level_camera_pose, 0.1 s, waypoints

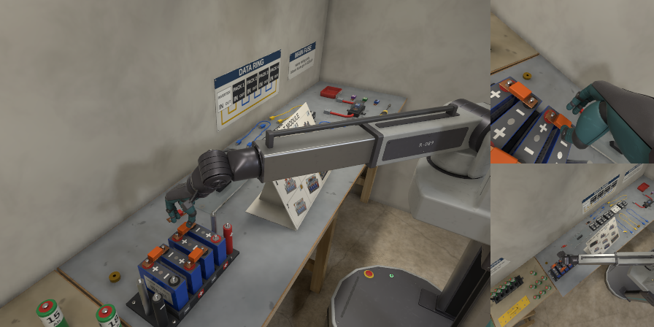R -174 610 645, -1 100 0, -85 -1 53, 31, tips 15 25 122, 24 70 123, 6 71 123, -9 31 78, -18 32 69. Base. Camera 762, 0 55 83, 100 0 0
R456653411499600500415499553031t500500500i500500500m500500500r500500500l500500500 B500500500

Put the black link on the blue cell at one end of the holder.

R454648419496600492416501554031i500501499r500500499l500500501 B500499500
